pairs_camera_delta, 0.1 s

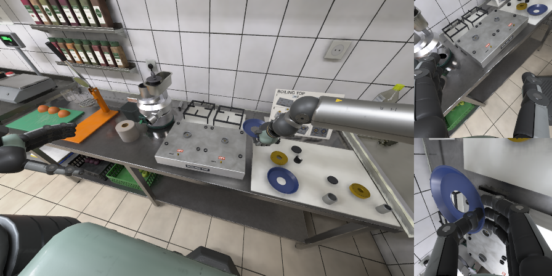R 257 -3 675, 1 17 99, -3 99 -17, 0, tips 0 -7 144, 23 5 145, 0 7 146, -23 5 145. L -399 34 409, 64 -5 77, 50 79 -36, 126, tips 0 76 145, 23 -74 147, 0 -74 147, -23 -74 147. Base. Head 16 45. Camera 1474, 0 -70 -71

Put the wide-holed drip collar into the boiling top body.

R: position x=+2 y=+0 z=+0 rotation rx=+0.1 ry=-0.1 rz=+0.1 thumb thumb_x=+0 thumb_y=+27 thumb_z=-18 index index_x=+0 index_y=-13 index_z=-6 middle middle_x=+0 middle_y=-19 middle_z=-10 ring ring_x=+0 ring_y=-15 ring_z=-7 | L: position x=+2 y=+0 z=+0 rotation rx=+0.1 ry=-0.1 rz=+0.1 | base forward=-4 left=+56 turn_left=+0.1
